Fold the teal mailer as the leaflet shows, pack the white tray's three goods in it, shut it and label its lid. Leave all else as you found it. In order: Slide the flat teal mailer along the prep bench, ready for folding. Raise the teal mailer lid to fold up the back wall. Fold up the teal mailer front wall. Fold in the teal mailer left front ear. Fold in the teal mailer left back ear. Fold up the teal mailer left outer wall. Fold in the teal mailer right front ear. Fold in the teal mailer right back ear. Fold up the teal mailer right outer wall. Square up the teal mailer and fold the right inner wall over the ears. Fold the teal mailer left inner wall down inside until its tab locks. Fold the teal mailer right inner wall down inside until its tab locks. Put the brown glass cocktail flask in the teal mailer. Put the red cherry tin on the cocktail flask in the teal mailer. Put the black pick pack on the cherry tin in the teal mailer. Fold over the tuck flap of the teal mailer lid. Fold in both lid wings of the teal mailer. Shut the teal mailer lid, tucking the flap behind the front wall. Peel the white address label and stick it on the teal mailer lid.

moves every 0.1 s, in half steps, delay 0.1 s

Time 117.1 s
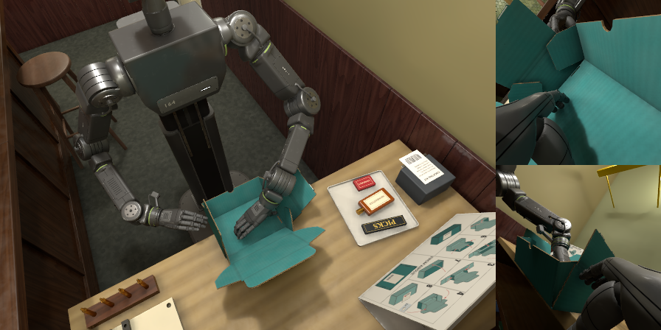C553 R433734366572569501567430477081t513490603i517590604m503590605r489590602l476588586e342699423 L480743365503600491590502544081t513531589i518390590m503391591r489389588l474395569e524692447

hold
Ri503503499 Lm502510506
Ri503502499
Ri504502500 Lm502509506
hold
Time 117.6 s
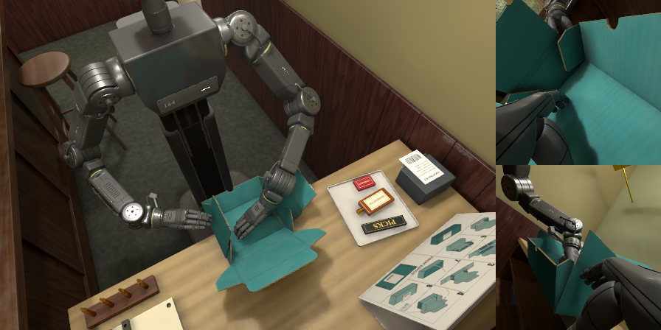C553 R435734366566574508575436483081t513490603i516591603m503590605r489590602l476588586e339697415 L480743365502600491590502544081t513531589i518390590m504391591r489389588l474395569e524692447

Ri504501500 Lm501509506
Lm501508506
R489496499499496506500i504500500
R458488489495490518500
R423482486492486527500e431432456 Lm501508505
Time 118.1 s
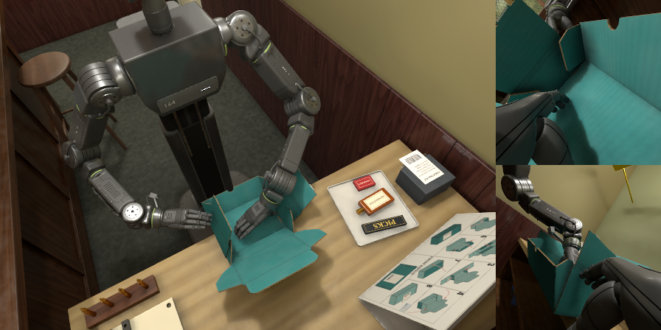C553 R435733366566575508575436484081t513490603i518591603m503590605r489590602l476588586e339697415 L480743365502600490590502544081t513531589i518390590m504391592r489389588l474395569e524692447

R396484491489488533500i502499501e416416470
R386484513491490529500e414408499 Lm500508505
R389484549492494523500i500499501e421410537
R406482561502500517500i498499500 Lm500507504
R432482545517510511500i497500500
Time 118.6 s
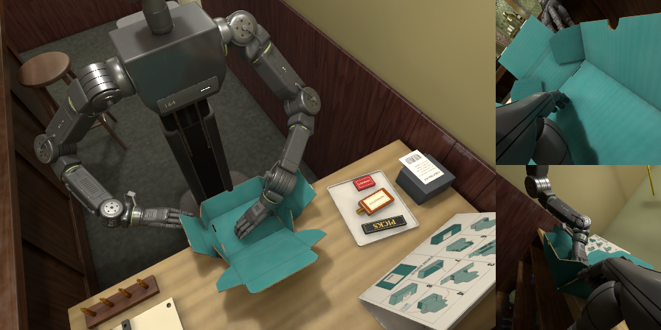C553 R416731367551586508586450492081t513490603i521589604m503590605r489590602l476588586e325682412 L480743365502600490590502544081t513531589i518390590m504391592r489389588l474395569e524692447

R456484517532518508500 L509514500m500506504
R472486496540526506500 L526514494m501506504
R477488488544528508500 L545514488
R481488485544530508500 L560514482
R483488486544530508500e483462477 L567514482
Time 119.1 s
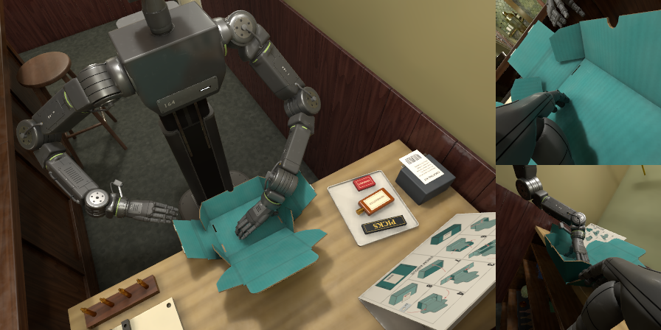C553 R406728372547586518587458474081t513490603i518589604m503590605r489590602l476588586e317672416 L482743364503600491590502544081t515531589i518390590m506388591r489389588l474395569e524691446

R483488486545530506500e485462478 L570512481501498498500t498497503m497509505
R484490487538526505500 L571512482
L571512482t497497503
R497498494512508502500 L561512483t497497502m497510504
L544512490
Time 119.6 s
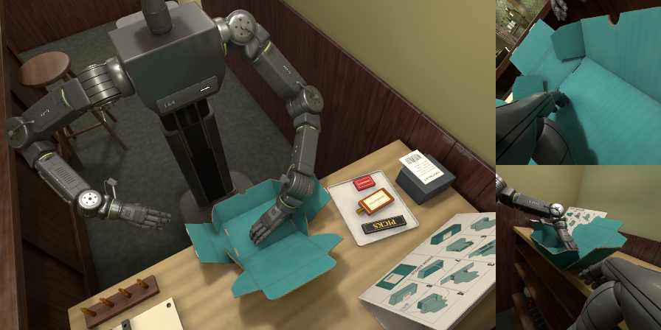C553 R402725370548581533581472449081t513490603i518589604m503590605r489590602l476588586e315665412 L494743360503600491590501544081t514531589i518390590m505388591r489389588l474395569e526689444

R503500499 Lm497510505
Lt497498502i500501500m497509505
hold
hold
L506512501
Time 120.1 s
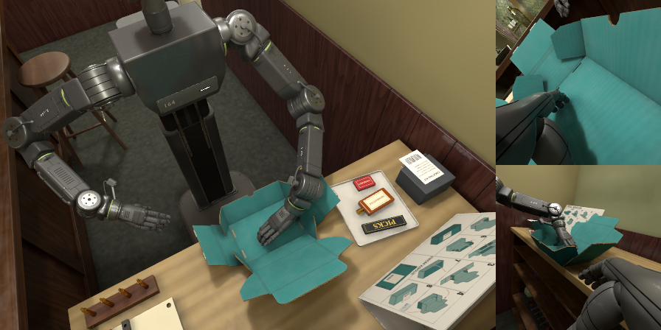C553 R402725370548581534581473448081t513490603i518589604m503590605r489590602l476588586e315665411 L499743359503600491590501544081t512531589i518390589m503389590r489389588l474395569e527688443

L506512501503498499500
hold
R505500498 Lt499498502
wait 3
R503500499 Lm499509505
Lt500498501
hold
L506504501496500495500t500495505i500504504m499508506r500504504l501503504
L505482503485500490500t500491508i500510508m500511509r500510508l502507509
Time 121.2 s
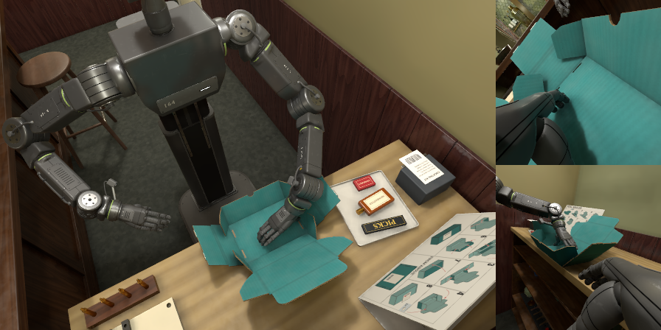C553 R402725369548581534581473448081t513490603i518589604m503590605r489590602l476588586e315665411 L499743359503600491589501545081t513531589i518390589m504389590r489389588l474395569e526688443

L503460506471500482500t500489509i500511509m500512509r500512509l502509510
L502440508461500479500i500512509m500514509r500512508l501509509
L496426512458496482500t500494504i500512508m500513508r500512507l501510509
L492416519460490490500t500496502i500513507m500512506r500511506l500510508
L488420523467480503500t500496503i500515505m500512504r500511504l500509506
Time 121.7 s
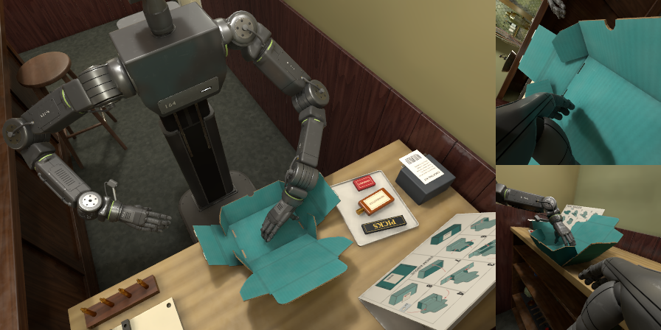C553 R403726369548581534581474448081t513490603i518589604m503590605r489590602l476588586e315665411 L500736359513596474589500545081t513520598i518403601m503404602r489404599l476406581e531687451

L488432526478474515500t500495502i500514502m500512501r500511502l500510506
L487446527487468525500t500494503i500510500m500512500r500512500l501510505
L488458530495466531500t500492504i500510500m500512500r500511500l501510504
L487464532500464534500t500489503i500512500m500512500r500511500l500510503e499506547
L487466532502464535500t500489502i500513500m500512500r500512500l500511501e499506545
